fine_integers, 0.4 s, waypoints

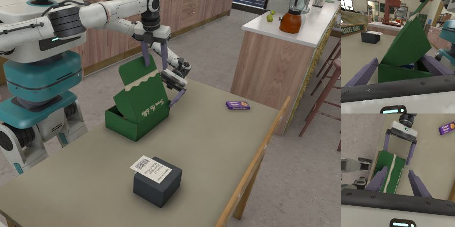R 433 202 1085, 5 28 -96, 100 7 7, 66. L 434 248 919, -2 -99 -16, -96 -3 29, 128. Base. Camera 919 -759 1543, -32 78 -54, 89 44 10
43296,20226,108526,-20163,-21747,-3537,6602,43421,24776,91867,14579,-10978,9066,12800,0,0,0

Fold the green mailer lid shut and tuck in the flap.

43154,21820,108921,-21265,-20878,-3716,6610,43464,24783,91839,14604,-10951,9072,12800,8,-1,-1
